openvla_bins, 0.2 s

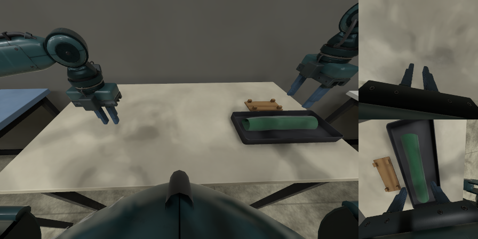R 406 -73 403, 1 71 70, 4 70 -71, 60. L -225 1 392, 0 70 71, 100 -2 2, 24. Base. Head 0 45. Camera 381, 0 -71 -71

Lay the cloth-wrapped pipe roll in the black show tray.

done
